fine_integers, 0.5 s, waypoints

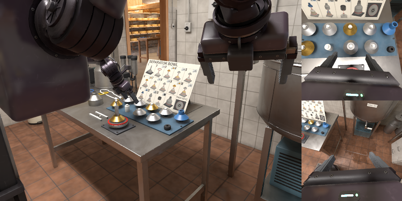R 273 -420 1154, 66 15 -73, 30 -95 8, 110. L 546 252 886, 51 -6 -86, -12 -99 0, 90. Base. Camera -118 -564 1250, 66 67 -34, 70 -71 -4
27279,-41999,115400,-28505,-4869,-11326,11000,54630,25164,88608,29931,-1790,8212,9017,0,0,0

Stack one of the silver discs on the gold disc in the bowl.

27172,-42014,115411,-28501,-4866,-11334,11000,59786,25088,83720,29929,-2006,8225,9017,2,3,-2
